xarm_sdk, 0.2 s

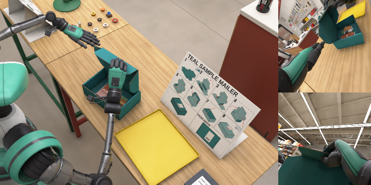R 591 -21 1062, 70 70 -16, 21 2 98, 0, tips 16 42 123, 22 54 124, 5 54 125, -12 54 121, -28 54 109. L 594 273 950, 9 -14 -99, -55 82 -17, 29, tips 55 -104 74, 27 -144 97, 4 -153 102, -18 -145 98, -40 -123 85. Base. Camera 20 -780 2048, 43 44 -79, 72 -69 0
right.set_servo_cartesian([591.4, -21.1, 1062.2, 99.6, -7.7, 133.8])
right.set_gripper_position(0)
right.move_thumb(15.6, 42.1, 123.4)
right.move_index(21.6, 54.4, 124.2)
right.move_middle(5.0, 54.2, 125.4)
right.move_ring(-12.2, 54.3, 121.2)
right.move_little(-27.6, 53.8, 109.2)
left.set_servo_cartesian([594.2, 273.4, 949.6, -170.1, -0.1, -146.3])
left.set_gripper_position(260)
left.move_thumb(55.1, -104.1, 74.5)
left.move_index(26.9, -143.5, 96.7)
left.move_middle(4.5, -153.4, 101.9)
left.move_ring(-17.7, -144.7, 97.7)
left.move_little(-39.9, -123.0, 85.3)
base.move(0.0, 0.0, 0.0)

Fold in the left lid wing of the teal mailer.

right.set_servo_cartesian([591.9, -20.7, 1056.6, 99.7, -8.1, 133.8])
right.move_thumb(19.1, 68.4, 110.1)
right.move_index(20.4, 43.0, 119.1)
right.move_middle(5.0, 43.7, 120.4)
right.move_ring(-11.8, 50.7, 119.7)
right.move_little(-27.2, 52.0, 108.7)
left.set_servo_cartesian([594.5, 273.5, 949.4, -170.1, -0.1, -146.2])
left.move_thumb(55.1, -104.1, 74.4)
left.move_index(27.0, -143.6, 96.6)
left.move_middle(4.5, -153.2, 102.1)
left.move_ring(-17.8, -144.8, 97.5)
left.move_little(-39.5, -122.6, 85.1)
base.move(0.0, -0.2, 0.0)
